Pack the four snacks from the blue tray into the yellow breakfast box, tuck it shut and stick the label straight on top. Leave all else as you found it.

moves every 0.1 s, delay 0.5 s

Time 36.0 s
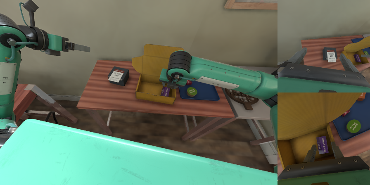C554 R543610343512593535595500467050e624572302 L435567362544561566588487454110e360601286

R552501496501508499500
R548503511501508500500e520494467
R542505525501507500500
R534506537501507499500
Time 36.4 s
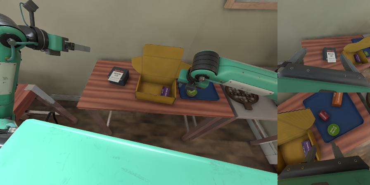C554 R562607336515592535592500460050e639567289 L435567362544561566588487454110e360601286

R527506544501507499500
R523506547501506499500
R521506547502506499500
R521506547502506499500
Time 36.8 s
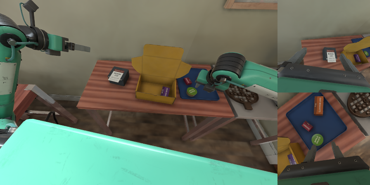C554 R584608338519592534587500450050e651566271 L435567362544561566588487454110e360601287

R520506546502506499500e487500521
R517505539502505499500
R512503529502504499500
R506501516
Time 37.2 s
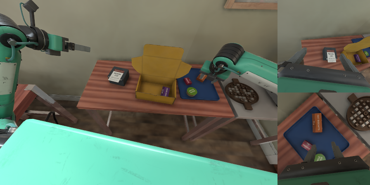C554 R596611357524592533581500442050e650567273 L435567362544561566588487454110e360601286

hold
hold
hold
hold
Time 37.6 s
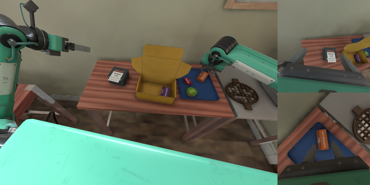C554 R604614375528591532576500435050e644567281 L435568362544561566588487454110e360601286

hold
R501509501500500500512
R502519503
R502527503
